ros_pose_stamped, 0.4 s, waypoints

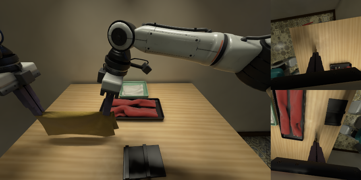R 430 105 173, -2 30 -95, -100 -2 2, 2. L 432 361 170, -2 0 -100, 100 2 -2, 2. Base. Head 0 34. Camera 158 0 454, 82 0 -57, 0 -100 0
right_pose: {position: {x: 0.4303, y: 0.1053, z: 0.1727}, orientation: {x: -0.705, y: 0.693, z: 0.115, w: 0.101}}
right_gripper: {position: 0.0021}
left_pose: {position: {x: 0.4323, y: 0.3614, z: 0.1696}, orientation: {x: -0.702, y: -0.713, z: 0.007, w: 0.004}}
left_gripper: {position: 0.0020}
base: {forward: 0.0000, left: 0.0000, turn_left: 0.000}
head: {pan: 0.000, tilt: 0.601}

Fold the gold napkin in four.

right_pose: {position: {x: 0.4534, y: 0.1054, z: 0.1770}, orientation: {x: -0.705, y: 0.693, z: 0.110, w: 0.105}}
right_gripper: {position: 0.0001}
left_pose: {position: {x: 0.4546, y: 0.3612, z: 0.1733}, orientation: {x: -0.702, y: -0.713, z: -0.002, w: 0.002}}
left_gripper: {position: 0.0000}
head: {pan: 0.001, tilt: 0.603}
